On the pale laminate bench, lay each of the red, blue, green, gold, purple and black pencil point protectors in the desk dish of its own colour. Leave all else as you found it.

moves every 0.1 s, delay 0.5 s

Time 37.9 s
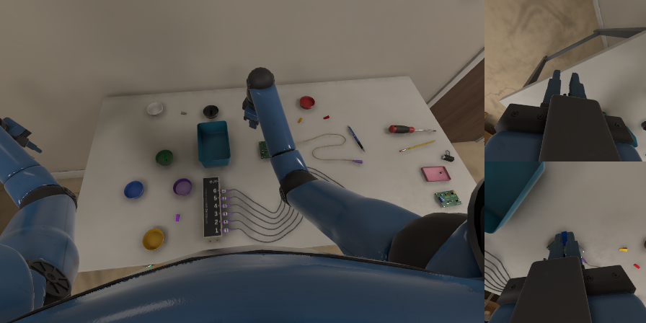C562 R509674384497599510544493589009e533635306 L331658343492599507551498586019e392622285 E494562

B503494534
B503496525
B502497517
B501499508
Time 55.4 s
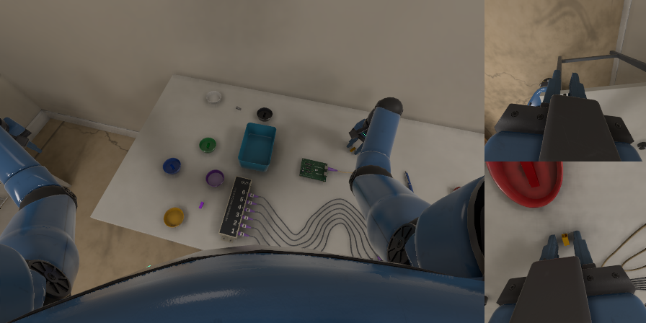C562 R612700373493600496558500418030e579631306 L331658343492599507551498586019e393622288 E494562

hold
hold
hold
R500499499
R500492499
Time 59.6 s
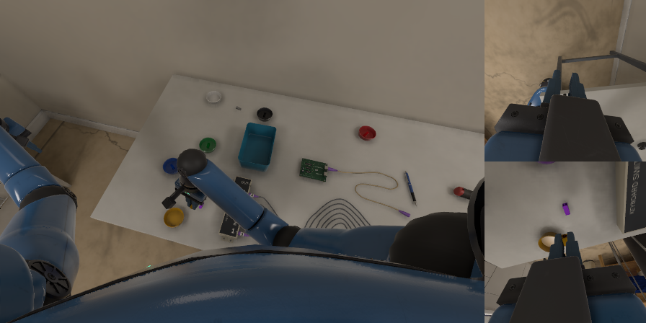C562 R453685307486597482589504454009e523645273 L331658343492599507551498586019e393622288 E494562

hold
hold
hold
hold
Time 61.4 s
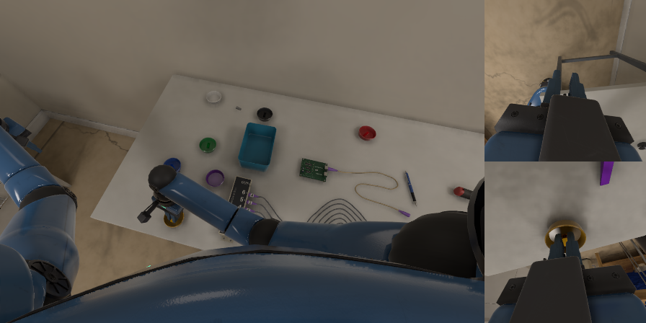C562 R439698301490597479590500456009e515642275 L331658343492599507551498586019e393622288 E494562

hold
hold
hold
hold
hold
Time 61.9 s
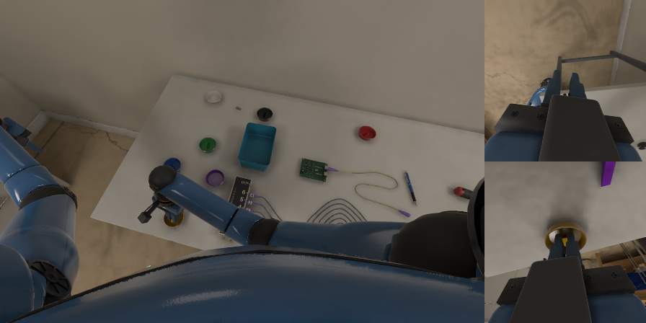C562 R439698301490597479590500457009e515642275 L331658343492599507551498586019e393622288 E494562

R501494500
R501484500
R503476501501500500500
R508474504503499499500
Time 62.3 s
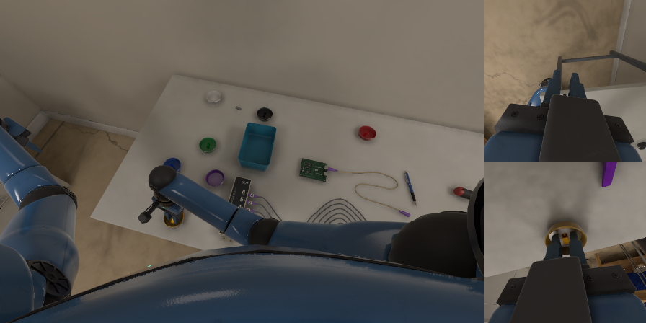C562 R439698301490597479590500457019e515642275 L331658343492599507551498586019e393622288 E494562

R519479510505498498500
R530489517506497497500
R536498520506496497500
R535503520506497497500
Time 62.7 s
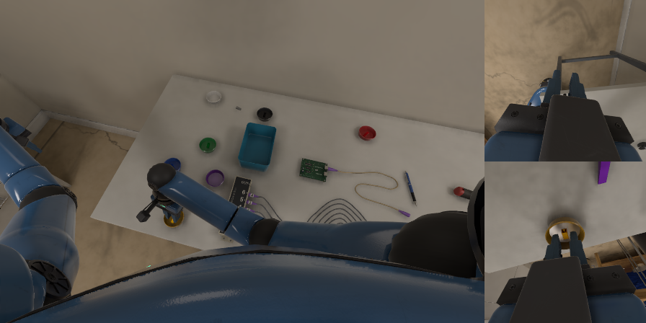C562 R439692301490597479590501457019e515642275 L331658343492599507551498586019e393622288 E494562

R530505517505498497500
R523505513503498498500
R514503508502499499500
hold
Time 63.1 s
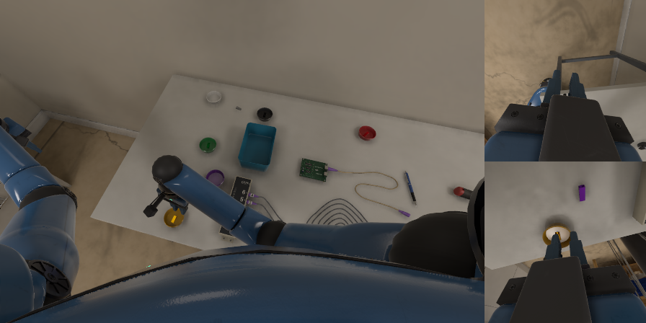C562 R451687308493599487592501461019e521645274 L331658343492599507551498586019e393622288 E494562

hold
R500500500
hold
R500506500500500500511
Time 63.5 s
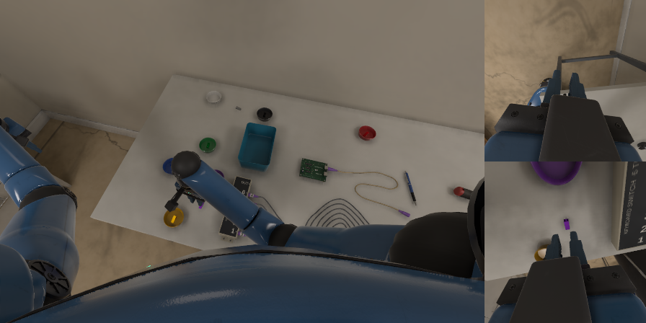C562 R461689314496600493593501464019e527647272 L331658343492599507551498586019e393622288 E494562

R500518500500501499500
R501523499
R500520499
R500515500
R500510500
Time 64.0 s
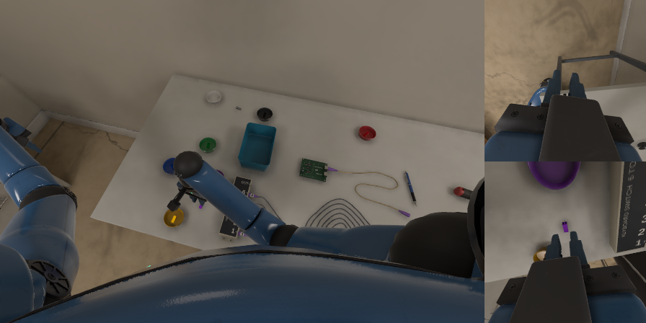C562 R462690314496600493593501463019e527647272 L331658343492599507551498586019e393622288 E494562

R500505500
hold
hold
R501500500500500501470
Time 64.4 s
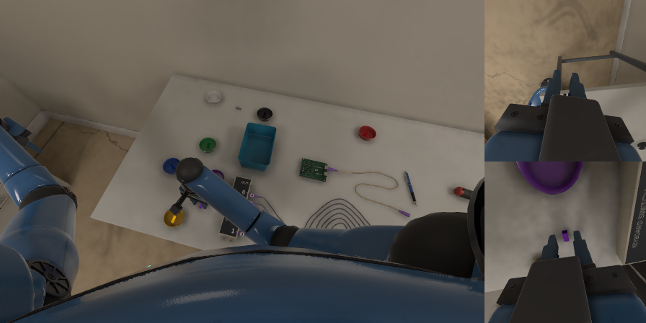C562 R462699314498600493593500463030e527647272 L331658343492599507551498586019e393622288 E494562

hold
hold
hold
hold
hold
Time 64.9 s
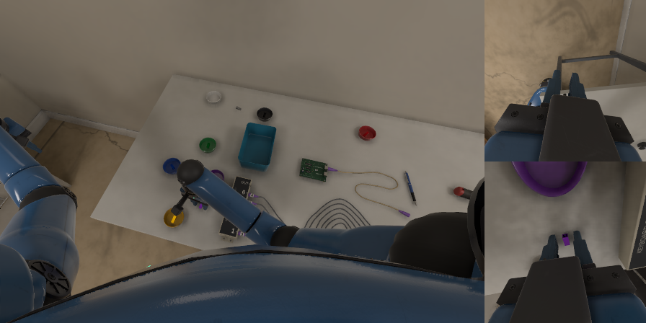C562 R462700314497600493593500463030e528647271 L331658343492599507551498586019e393622288 E494562

R500498499
R500492499
R500484501
R503477506500499499500
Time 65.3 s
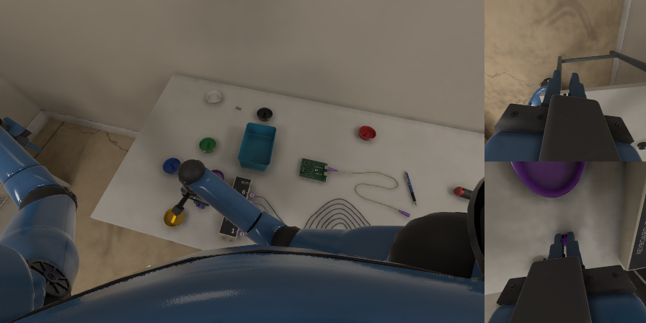C562 R462700314497600493593501463009e528647271 L331658343492599507551498586019e393622288 E494562

R506473513500498499500
R511477525500496500500
R516485536500495500500
R518494539500495500500
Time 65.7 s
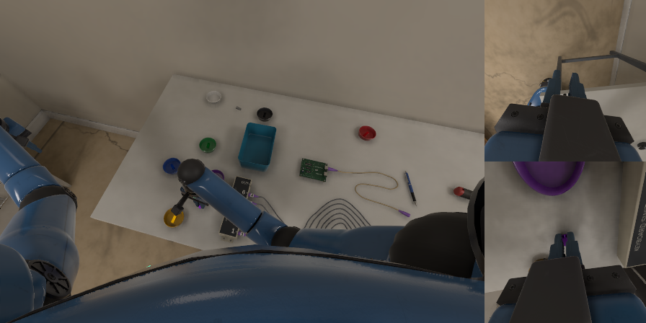C562 R462696314496600493593501463009e528647271 L331658343492599507551498586019e393622288 E494562

R516500537500495500500
R513503529
R509502521501498500500
R505501511
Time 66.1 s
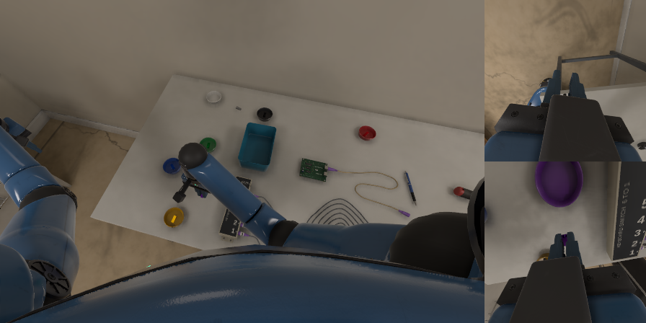C562 R467687325497600493595500468009e526646277 L331658343492599507551498586019e393622288 E494562

hold
hold
hold
R500511499
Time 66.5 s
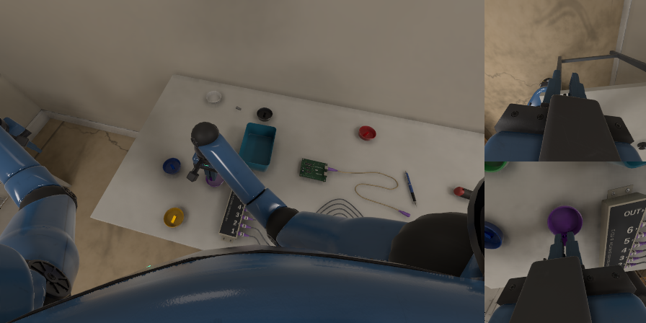C562 R472688338497600492596501473009e526643283 L331658343492599507551498586019e393622287 E494562

R500522499
R500523499
R500518500500500500500
R500512500
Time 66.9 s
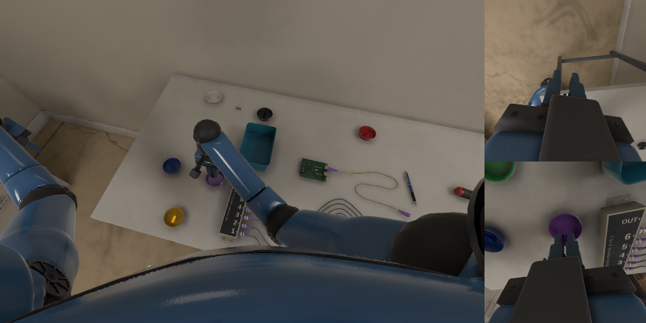C562 R473688339497600493596501473009e526643284 L331658343492599507551498586019e393622288 E494562

R500507500
hold
hold
hold
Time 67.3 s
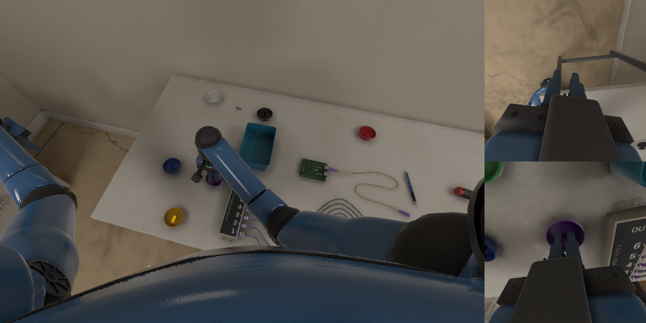C562 R473697339498600492596500473009e526644283 L331658343492599507551498586019e393622288 E494562

R500500500500500500510
hold
hold
hold
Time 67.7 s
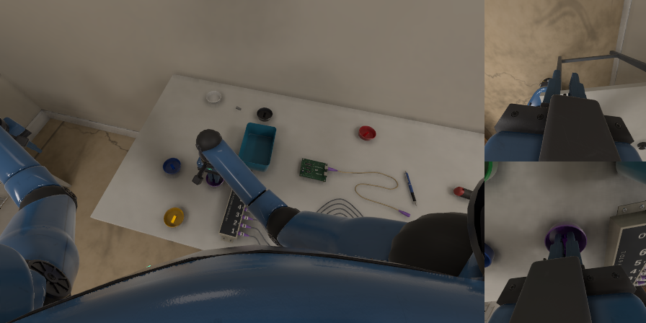C562 R473699339498600492596500473009e526644283 L331658343492599507551498586019e393622288 E494562

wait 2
R501494500
R501484500
R502476498501500501500
R504472495504500502500
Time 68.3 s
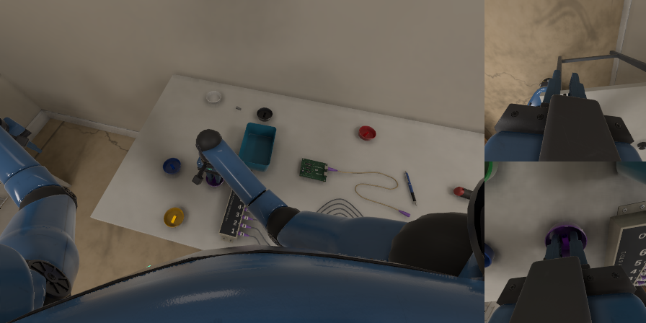C562 R473699339498600492596500473019e526644283 L331658343492599507551498586019e393622288 E494562

R509473489507500504500
R516475482509500506500
R522478477510501506500
R524481475511501506500
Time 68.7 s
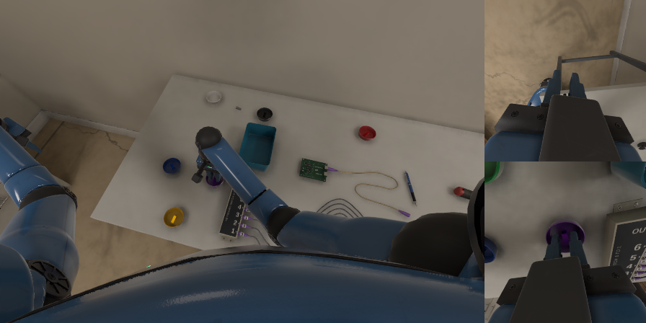C562 R473693338497600493596501473019e527644282 L331659343492599507551498586019e393622288 E494562

R524484475510500506500
R523486476509500506500
R520488479507500505500
R515490484505500503500
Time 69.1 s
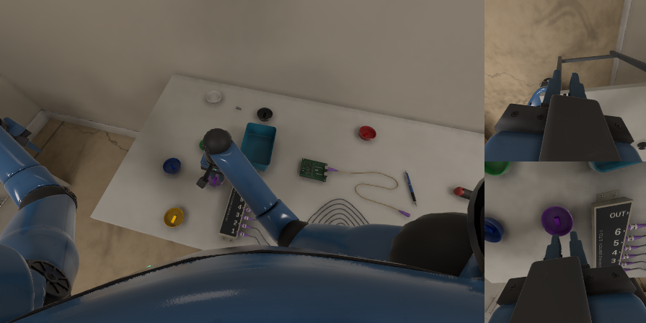C562 R479681332489599506596512473019e536649271 L331659343492599507551498586019e393622288 E494562

R509493490503500501500
hold
hold
hold
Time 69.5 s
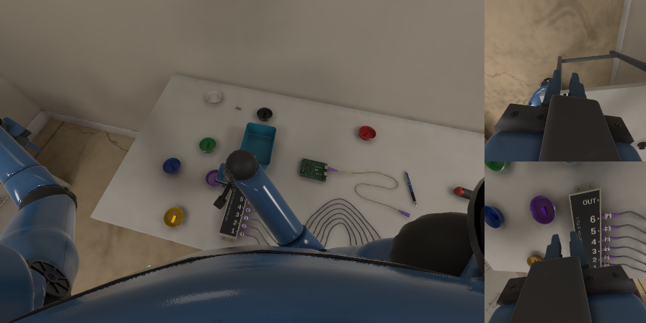C562 R489675321480596520594525476019e550652256 L331658343492599507551498586019e393622288 E494562

hold
hold
hold
hold
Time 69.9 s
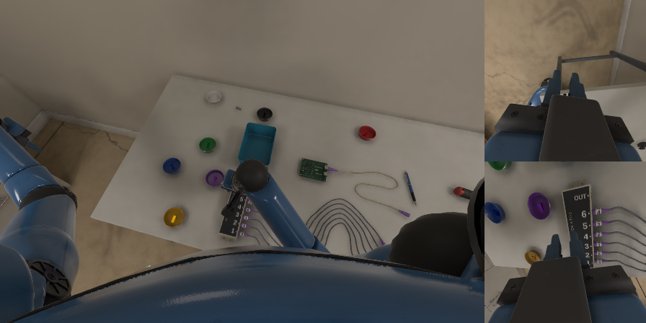C562 R492673319479595523594526476019e553652253 L331658343492599507551498586019e393622288 E494562

hold
hold
hold
hold
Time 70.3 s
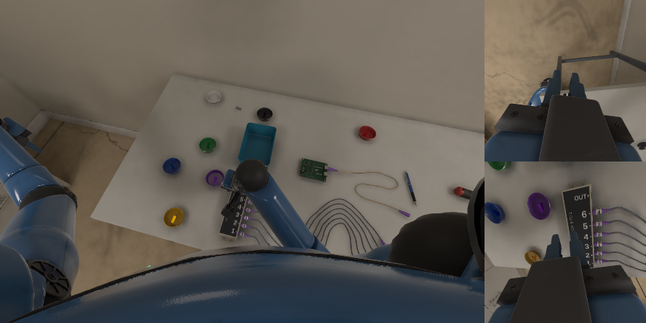C562 R492673319479595523594526476019e552652253 L331658343492599507551498586019e393622288 E494562

hold
hold
hold
hold
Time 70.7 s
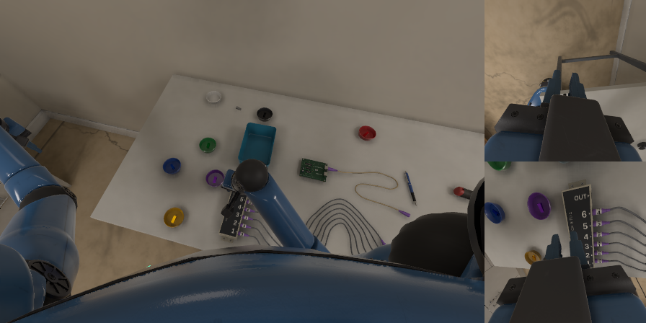C562 R492673319479595523594526476019e553652253 L331658343492599507551498586019e393622288 E494562

done
